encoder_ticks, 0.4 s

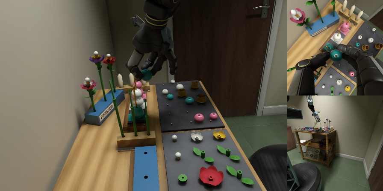R joints -15 39 22 101 127 -49 23, 724 265 997, 30 -29 -91, -69 -72 1, 34, tips 0 -27 175, 30 15 175, 0 30 179, -30 95 176. Torso joints 553. Base. Camera 573 910 1252, 22 -86 -46, -97 -20 -10
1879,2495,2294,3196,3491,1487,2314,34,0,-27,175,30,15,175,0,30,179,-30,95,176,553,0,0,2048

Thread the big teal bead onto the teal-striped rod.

1867,2525,2301,3132,3497,1458,2297,20,0,-17,172,30,16,175,0,13,174,-30,95,176,553,0,0,2048
